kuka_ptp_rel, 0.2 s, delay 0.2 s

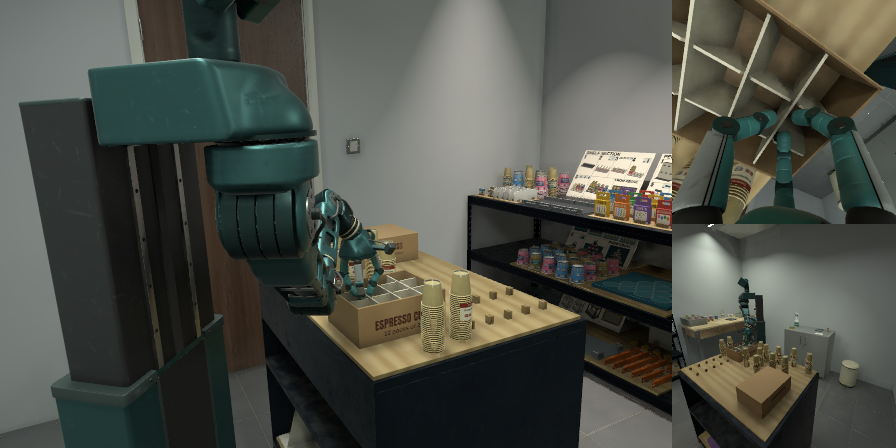R joints -100 48 75 -37 -96 -134, 57 564 112, 6 5 -100, -76 -65 -8, 22, tips 0 -19 153, 17 10 152, -17 10 152. Torso joints 609. Base. Camera 321 -521 534, -28 94 -22, 96 27 -5

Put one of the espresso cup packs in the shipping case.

PTP_REL {A1 0.01, A2 0.29, A3 -0.07, A4 -0.01, A5 -0.17, A6 -0.14}
GRIP(22.8)
SET_index({index_x -1.1, index_y 0.1, index_z 0.3})
